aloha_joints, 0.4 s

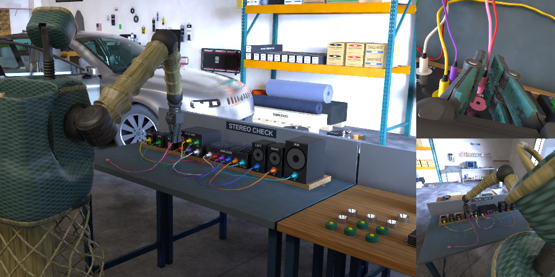R joints 129 2 24 85 -26 -49 43, 835 -38 115, 0 0 -100, 19 98 0, 11. Torso joints 668. Camera -1292 -1556 711, 83 51 -22, 53 -85 1
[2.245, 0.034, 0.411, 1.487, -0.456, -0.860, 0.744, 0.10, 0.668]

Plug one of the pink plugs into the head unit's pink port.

[2.235, 0.031, 0.416, 1.456, -0.454, -0.881, 0.729, 0.00, 0.668]
